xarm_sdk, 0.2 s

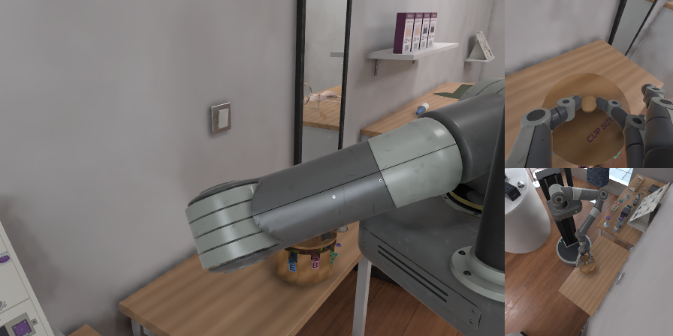R 563 0 144, 76 -18 -62, -20 -98 5, 22, tips 0 -24 175, 30 99 175, 0 21 177, -30 105 172. Base. Camera -271 518 678, 86 -37 -35, -40 -92 -2
arm.set_servo_cartesian([563.0, -0.1, 144.3, 175.4, -51.2, -7.8])
arm.set_gripper_position(121)
arm.move_thumb(0.0, -23.9, 175.2)
arm.move_index(30.3, 99.4, 174.9)
arm.move_middle(0.0, 21.0, 177.3)
arm.move_ring(-30.3, 104.9, 172.3)
base.move(0.0, 0.0, 0.0)

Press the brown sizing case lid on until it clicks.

arm.set_servo_cartesian([563.1, 0.1, 140.1, 175.5, -51.0, -7.8])
arm.set_gripper_position(39)
arm.move_thumb(0.0, -1.1, 165.3)
arm.move_index(30.3, 99.2, 175.0)
arm.move_middle(0.0, -15.1, 159.9)
arm.move_ring(-30.3, 108.6, 169.5)
